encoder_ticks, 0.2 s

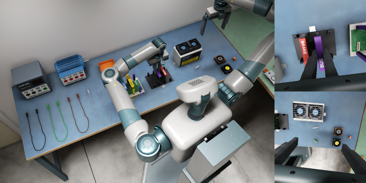R joints -5 120 19 108 -58 92 -140, 442 -495 356, 0 0 -100, -26 -97 0, 128. L joints 88 -4 -87 86 87 -93 -101, 532 -163 105, 0 0 -100, 19 98 0, 17. Torso joints 653. Base. Camera -218 449 1478, 44 -26 -86, -56 -83 -3
1994,3413,2260,3272,1388,3094,450,128,3046,2000,1053,3026,3041,994,902,17,653,0,0,2048

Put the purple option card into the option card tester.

1994,3412,2260,3273,1387,3094,450,128,3092,2004,1097,3030,3082,955,934,0,653,0,0,2048
